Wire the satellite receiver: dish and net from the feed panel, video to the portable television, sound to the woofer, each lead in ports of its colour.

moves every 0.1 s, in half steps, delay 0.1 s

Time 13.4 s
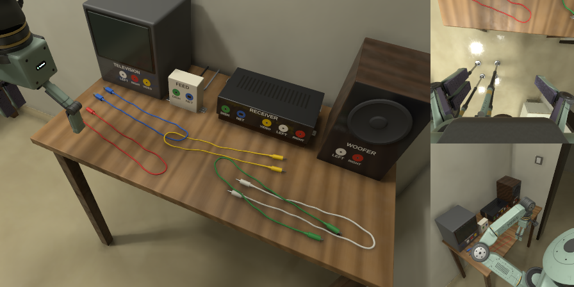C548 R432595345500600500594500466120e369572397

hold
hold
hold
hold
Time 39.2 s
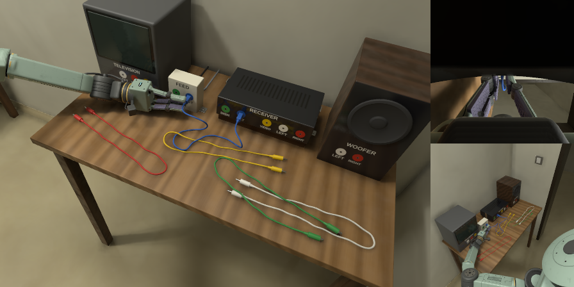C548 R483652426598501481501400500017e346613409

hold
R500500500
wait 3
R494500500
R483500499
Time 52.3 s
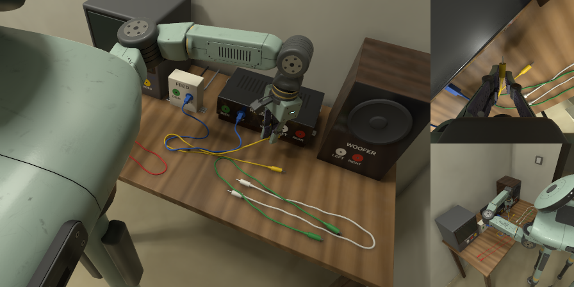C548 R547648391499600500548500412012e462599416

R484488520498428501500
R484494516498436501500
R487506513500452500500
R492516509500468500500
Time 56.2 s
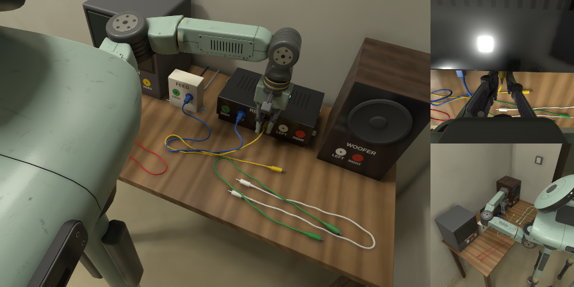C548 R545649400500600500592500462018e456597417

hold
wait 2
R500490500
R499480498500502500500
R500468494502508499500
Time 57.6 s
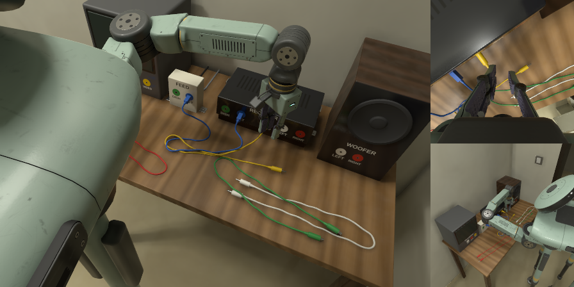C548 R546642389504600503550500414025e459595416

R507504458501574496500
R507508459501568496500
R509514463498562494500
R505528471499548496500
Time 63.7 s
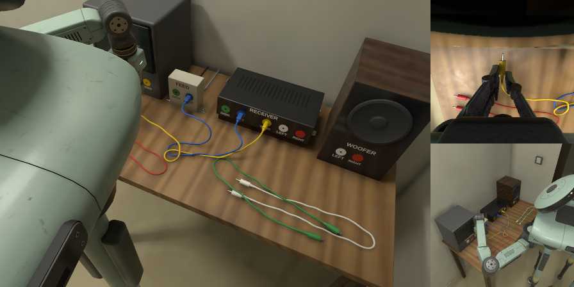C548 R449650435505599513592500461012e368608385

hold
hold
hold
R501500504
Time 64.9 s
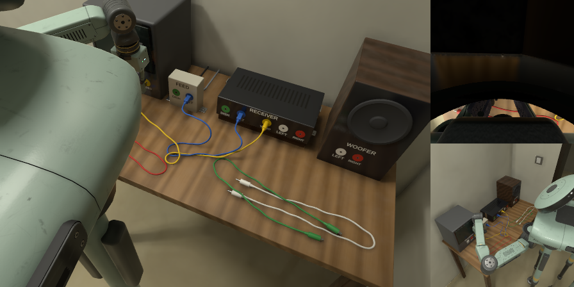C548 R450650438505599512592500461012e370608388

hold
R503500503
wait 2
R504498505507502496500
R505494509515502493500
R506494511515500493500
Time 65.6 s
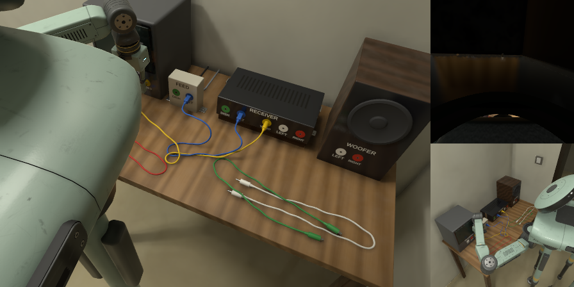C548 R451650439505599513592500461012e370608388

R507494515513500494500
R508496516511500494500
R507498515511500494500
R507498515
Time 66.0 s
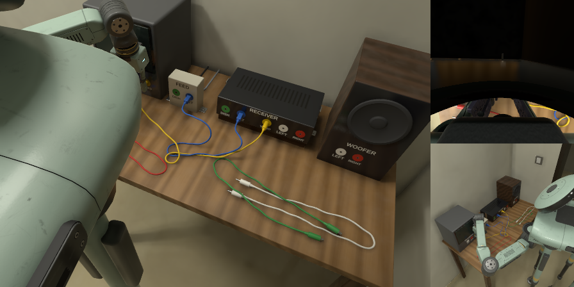C548 R451649440508598520592500461012e368609386

R507496515508500497500
hold
hold
hold
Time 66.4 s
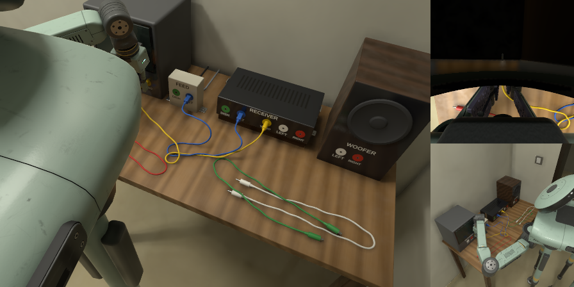C548 R452649440509597522592500461012e368610386

R501498504
R499498496
hold
R499498496
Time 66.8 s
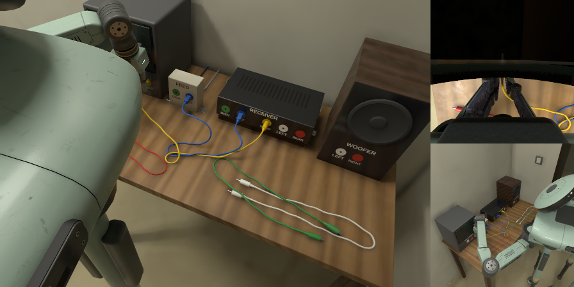C548 R452650440510597524592500461012e368610385

hold
hold
R499498498500502500512
R500500500
R500500500500500500500
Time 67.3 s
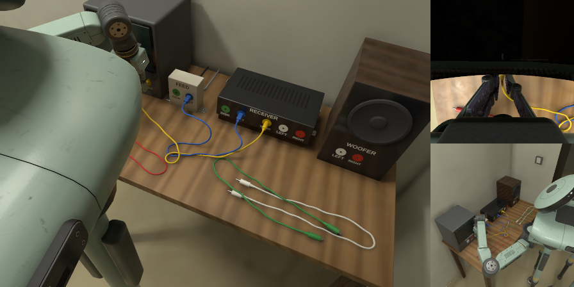C548 R452649440510597524592500460013e367610385

hold
R500500500
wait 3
R499490496
R497478492
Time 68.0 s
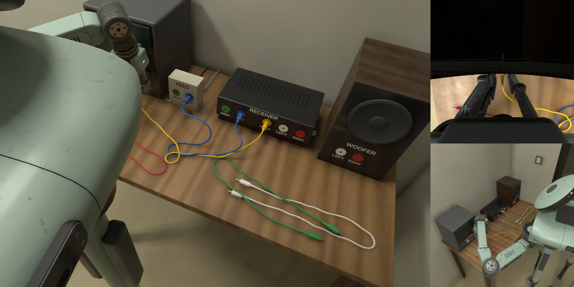C548 R452649440510597524592500461024e367610385

R502464482500502500500
R511456471498506501500
R534460457496514501500
R559470444496524501500
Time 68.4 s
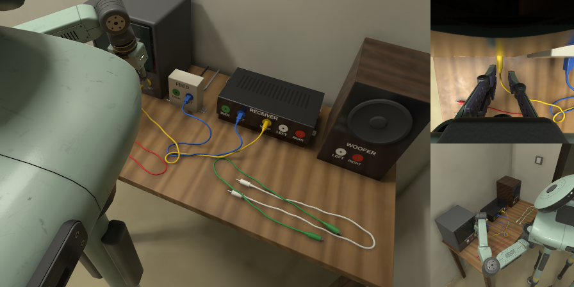C548 R452643437510597524591500459024e367606384

R581480435497530503500
R591488431495532504500
R593490431494532502500
R592490429494534502500
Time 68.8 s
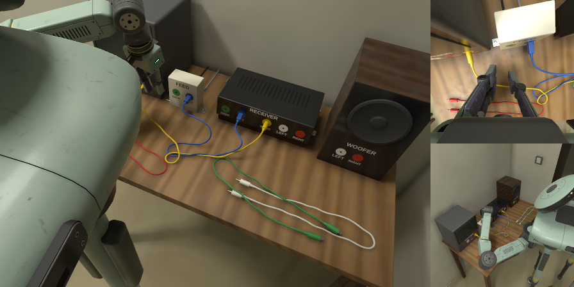C548 R468638424512597519581501442024e375601392

R593492426494534502500
R593496426495534504500
R591502427497534503500
R591504427497534503500
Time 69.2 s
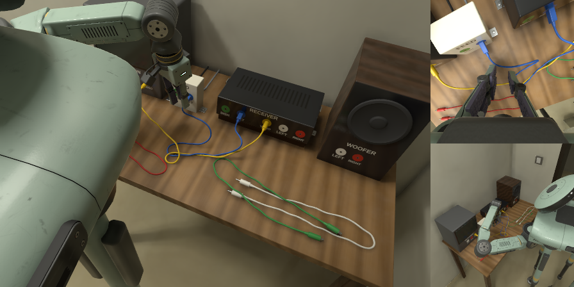C548 R487636408514598512565500424024e391596404

R591506427497532503500
R591508425497532503500
R591508425497534503500
R590506428497534503500
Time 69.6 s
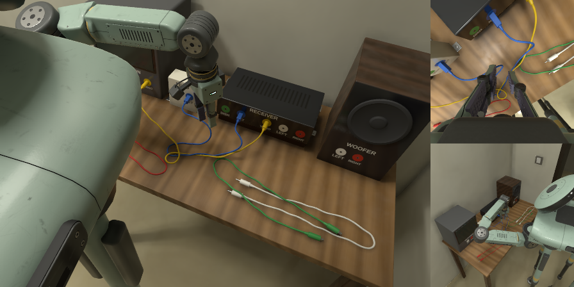C548 R507638392513599507544501410024e413592413

R590508428497534505500
R591508425497534505500
R591508425499534503500
R591508425499532503500
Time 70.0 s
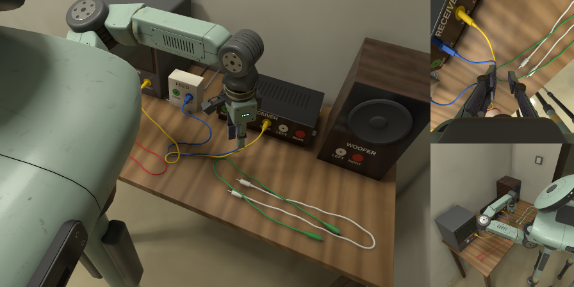C548 R526639377510600503521500402024e440589417

R591508425499532504500
R591506425499534504500
R591506427499534504500
R591508427499534503500
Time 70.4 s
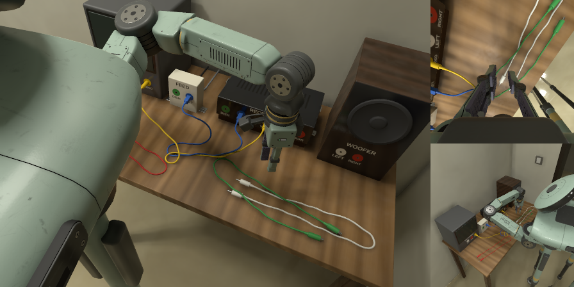C548 R545641361506600500497500400024e467588412

R591508427501532502500
R588508428501532504500
R586510431501532504500
R582518436501530502500
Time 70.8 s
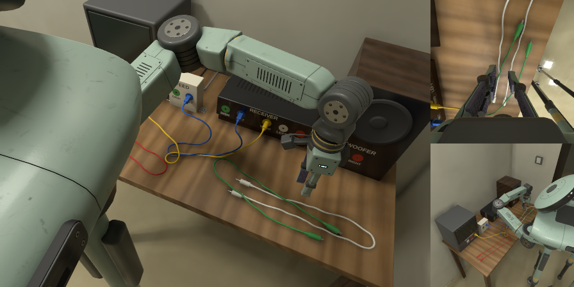C548 R564642345502600499473500404024e491590400

R562530454503522501500
R540540469502516499500
R521540487
R506530498
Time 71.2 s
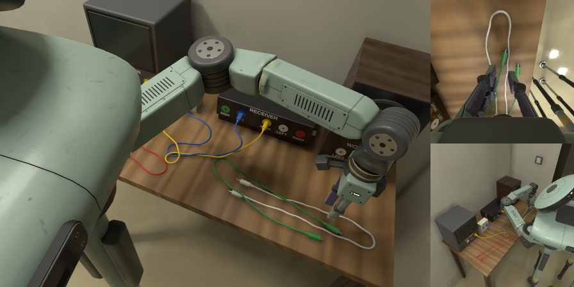C548 R577648334499600500456500410024e505594388

R500516500
R500506500
hold
hold
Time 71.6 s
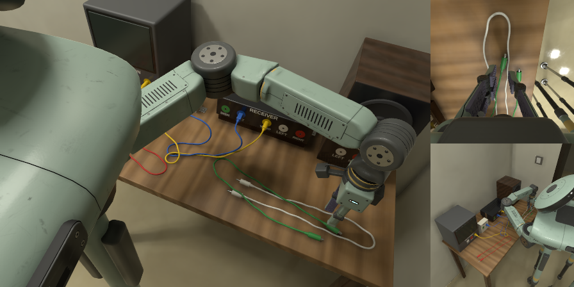C548 R578652333500600500456500410024e506596388

hold
R500508500500506500495
R502518499500512500500
R502530499500514500500
R502538499500514500500
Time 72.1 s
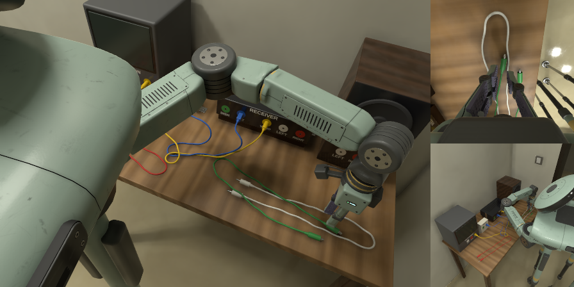C548 R578655333500600500451500413019e506597388

R500538500500510500500
R499534498
R500522500
R500514500
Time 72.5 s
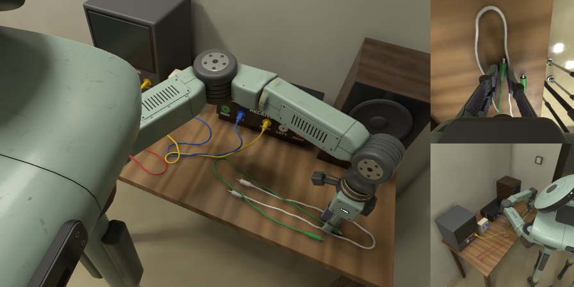C548 R578662333500600500446500416019e507601389

hold
R501512502501500502481
hold
R501510502
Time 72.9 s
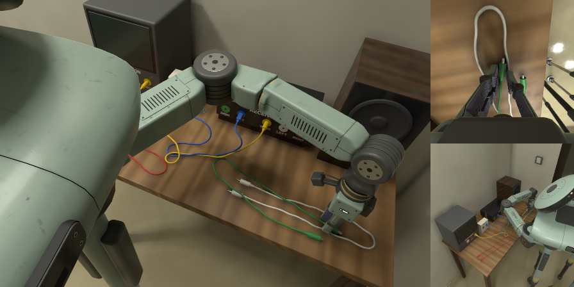C548 R578662333500600500446500416016e507602389

hold
hold
hold
hold
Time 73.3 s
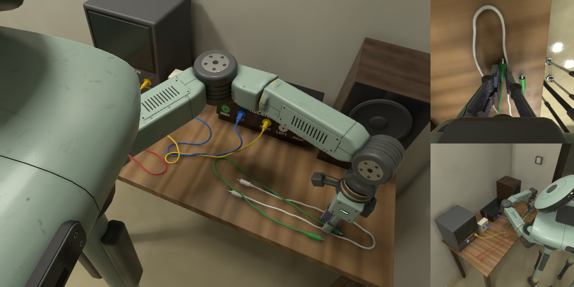C548 R578662333500600499445499416012e507602389

R502510506502498499500
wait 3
R502500506
R502488506
R497464505500498500500
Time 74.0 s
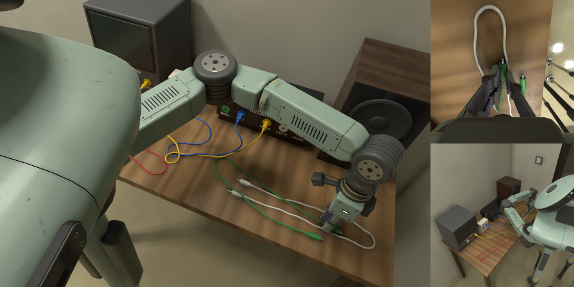C548 R578662333500600500446500416012e507602389

R488444508500494500500
R470440523500486500500
R448448541500478500500
R430454555500468500500
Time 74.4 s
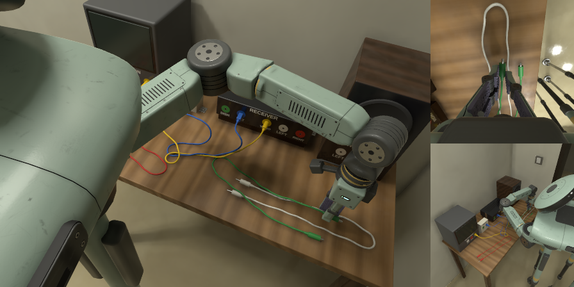C548 R574651337500600500452500412012e504597391

R417460562501462502500
R412460565499460503500
R411460568499460503500e402468552
R411462568501462502500e400466542
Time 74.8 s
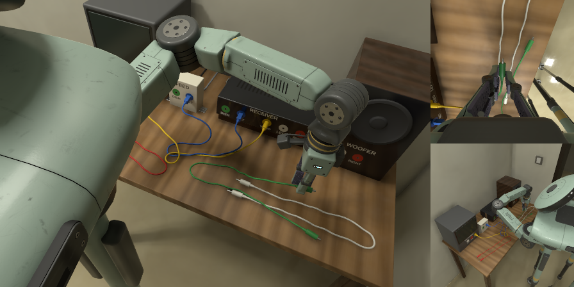C548 R557642350501600500477500403012e487590403

R413464567501462502500
R411464568499460503500
R412468570499460503500
R412476572499460503500
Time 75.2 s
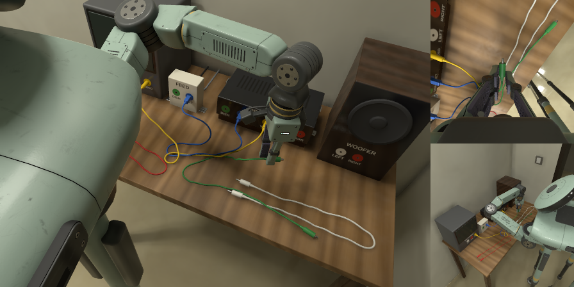C548 R539635364501600500505500400012e465585411

R411484574501460502500
R412492576501460502500
R412496578501460502500
R412498578499460503500
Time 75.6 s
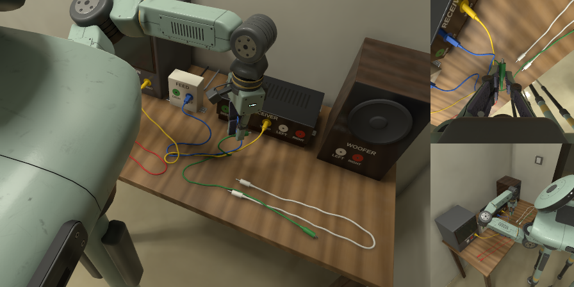C548 R520632379501600500534500406012e441584415

R412498576499460503500e387504485
R414498576501462502500
R412498578501462502500
R412500578501460502500
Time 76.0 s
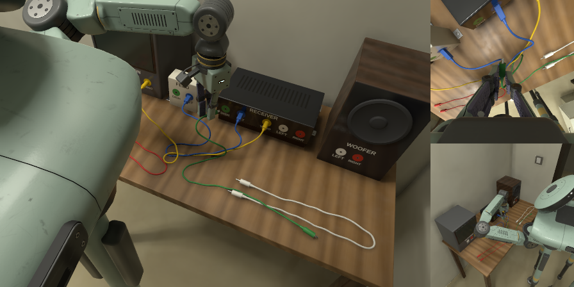C548 R502631396500600500559500419012e417586412

R414502577501460502500
R422512577501460502500
R431526578500462500500
R444544578500464500500
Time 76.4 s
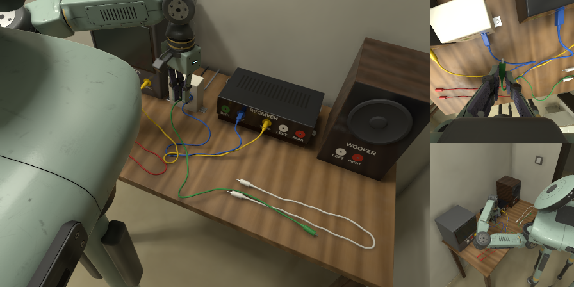C548 R484633412500600499580500440012e398589406

R455558572501466502500e466522486
R470558556503474501500
R482552535503484501500
R491538518502492499500
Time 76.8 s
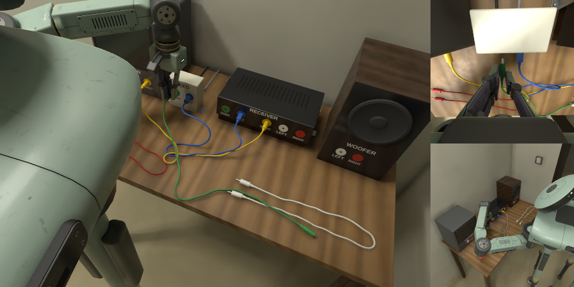C548 R476644426500600499591500458012e390595403

R497520505500496500500
R502510499
R502506499
hold
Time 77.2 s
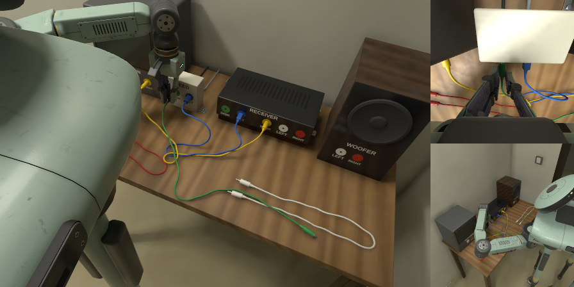C548 R475649427500600499592500461012e389597403

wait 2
R501500502
R502500506
R503500508
R503500508
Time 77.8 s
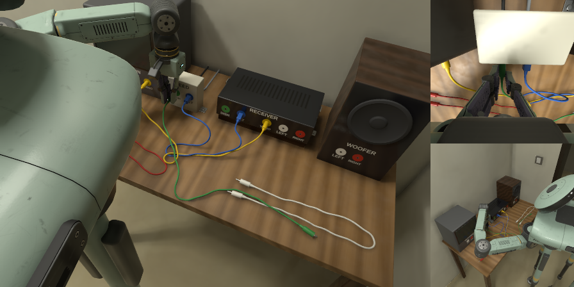C548 R475649428500600499592500461012e389597403

R503500509
R505500509
R505500509
R505500509502500499500
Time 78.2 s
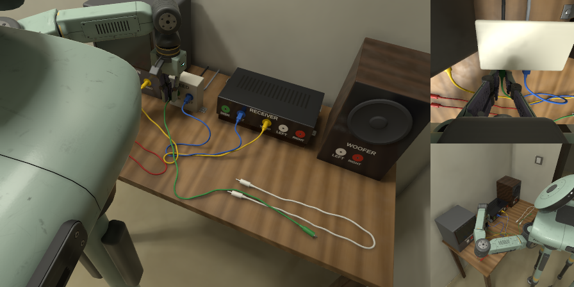C548 R476649429499600499592500461012e390597404

hold
hold
R505500509
R507500515503500497500
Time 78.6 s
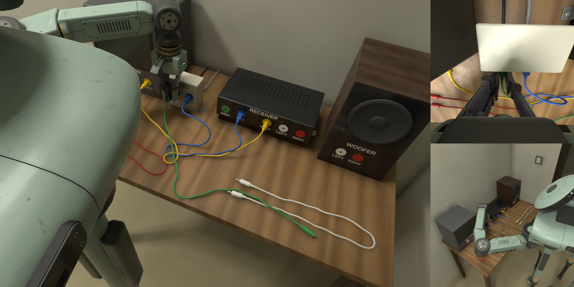C548 R476649430499600499592500461012e391597404

R508502518
R508500518
R507500515504500499500
R507500515506500498500
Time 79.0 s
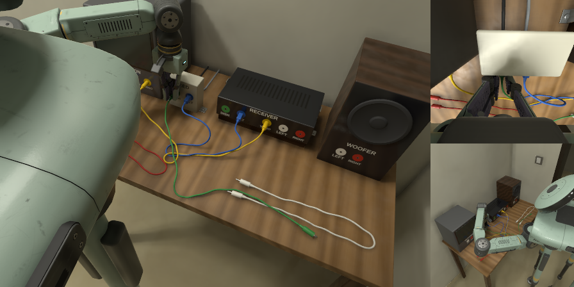C548 R476649431499600498592500461012e391598405

hold
hold
R502500506
R499500498
R499500496
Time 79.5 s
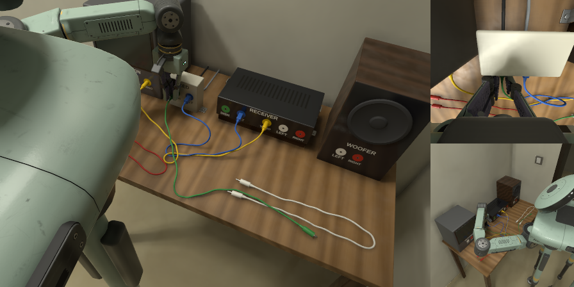C548 R477649431499600499592500461012e391597405

hold
hold
R500498500500500500512
R500500500
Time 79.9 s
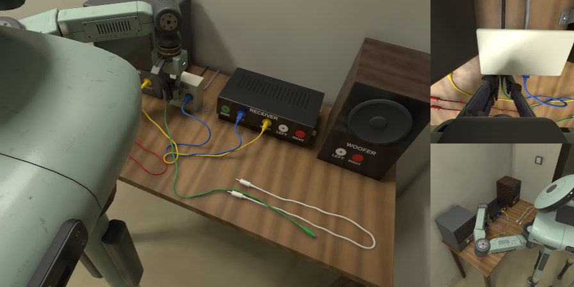C548 R476649431500600501592500461012e390597404

hold
hold
R501500502
hold
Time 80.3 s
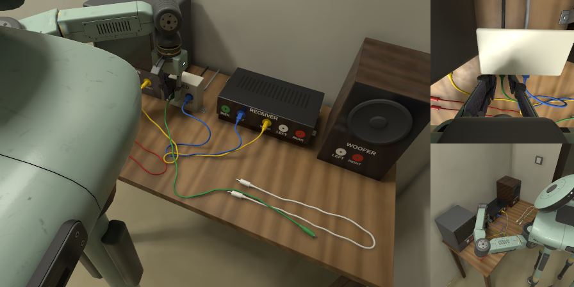C548 R476649431500600501592500461024e390597404

R500500500
hold
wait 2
R499490498
R500476494500502500496
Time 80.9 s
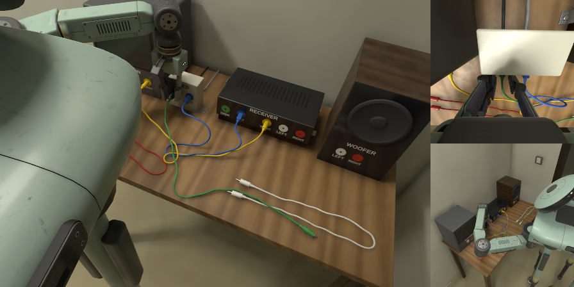C548 R476649431500600501592500461024e391597404

R506462485500506500500
R514456474500510500500
R535462452500522500500
R555476433498534501500
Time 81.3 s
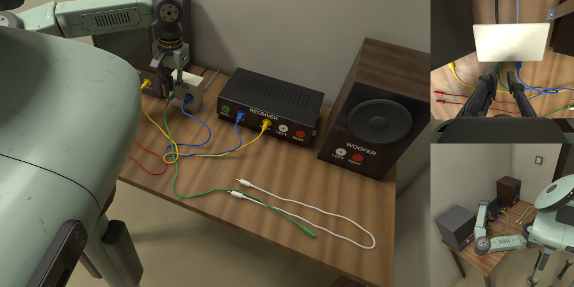C548 R479641427500600501590500456020e391594404

R572486419498542501500
R577492411500546500500
R577494411500546500500
R579494410498546501500
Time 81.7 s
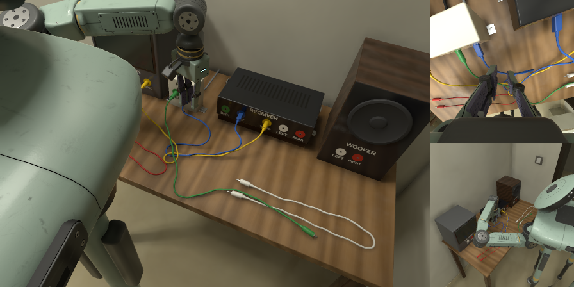C548 R493638409500600501572501431020e402591409

R583494409497548499500
R579494410499548498500
R579496410499548498500e603488516
R578498412500546500500e606484508
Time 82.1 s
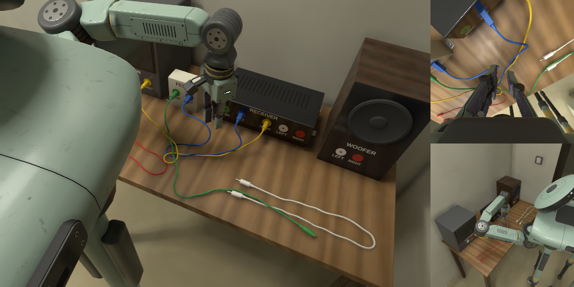C548 R510637390500600501544501410020e422589415

R578502412498546501500
R581506407497548499500
R579512410499546498500
R578514412499546498500
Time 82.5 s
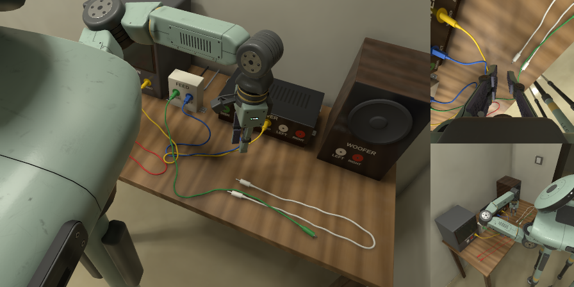C548 R527637371500600500511500401020e446587416

R580514412499548498500
R579514410499548498500
R578514412500546500500
R579514410500546500500
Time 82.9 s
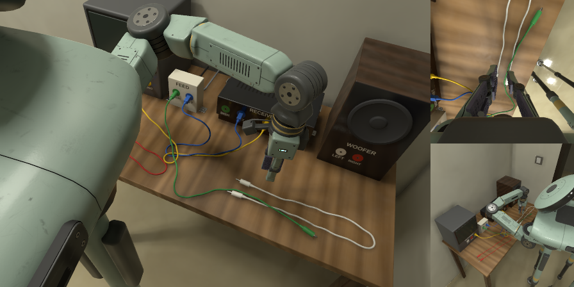C548 R543640352500600500477500403020e471588410

R578518412499546498500
R572522419499542498500
R554534442499532498500
R535542461499522498500
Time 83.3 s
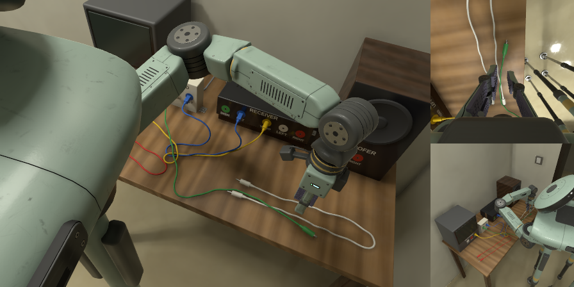C548 R559644334499600500447500415020e493591398

R518540483
R506530494
R501518502499500498500
R501508502
